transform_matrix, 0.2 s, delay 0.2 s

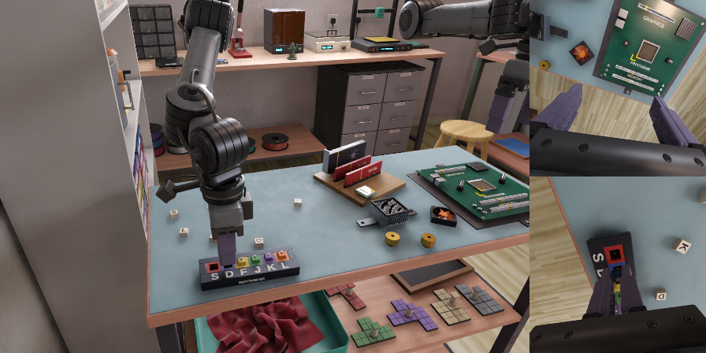R 461 -457 49, 0 0 -100, -98 22 0, 13. L 524 139 217, 0 0 -100, 0 100 0, 94. Base. Camera 908 -599 472, -78 38 -50, 43 90 0
right matrix: -0.221 -0.975 0.002 0.461 -0.975 0.221 -0.002 -0.457 0.002 -0.002 -1.000 0.049; gripper: 0.013
left matrix: -1.000 0.000 0.000 0.524 0.000 1.000 0.000 0.139 0.000 0.000 -1.000 0.217; gripper: 0.094
base: 0.000 0.000 0.000

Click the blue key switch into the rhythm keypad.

right matrix: -0.221 -0.975 0.001 0.461 -0.975 0.221 -0.002 -0.458 0.002 -0.002 -1.000 0.031; gripper: 0.000
